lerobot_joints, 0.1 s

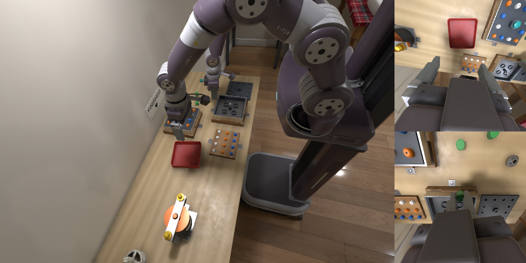R joints -15 42 28 94 -1 15 5, 431 -93 88, 2 0 -100, 19 -98 0, 19. L joints 7 24 20 97 0 39 -7, 456 238 244, 0 0 -100, 0 -100 0, 94. Torso joints 800. Base. Camera 226 624 800, 26 -54 -80, -95 -27 -12
{"right_j1.pos": -14.7, "right_j2.pos": 42.2, "right_j3.pos": 28.0, "right_j4.pos": 93.6, "right_j5.pos": -1.0, "right_j6.pos": 15.1, "right_j7.pos": 4.9, "right_grip.pos": 20, "left_j1.pos": 7.0, "left_j2.pos": 24.4, "left_j3.pos": 19.6, "left_j4.pos": 97.1, "left_j5.pos": 0.0, "left_j6.pos": 38.9, "left_j7.pos": -7.0, "left_grip.pos": 100, "t1.pos": 800.2, "forward.pos": 0.0, "left.pos": 0.0, "turn_left.pos": 0.0}

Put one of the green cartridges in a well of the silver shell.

{"right_j1.pos": -21.1, "right_j2.pos": 37.5, "right_j3.pos": 29.9, "right_j4.pos": 99.1, "right_j5.pos": -1.0, "right_j6.pos": 13.0, "right_j7.pos": 9.3, "right_grip.pos": 0, "left_j1.pos": 7.0, "left_j2.pos": 24.5, "left_j3.pos": 19.6, "left_j4.pos": 97.1, "left_j5.pos": 0.0, "left_j6.pos": 38.9, "left_j7.pos": -7.0, "left_grip.pos": 100, "t1.pos": 800.2, "forward.pos": -0.2, "left.pos": 0.1, "turn_left.pos": 0.0}
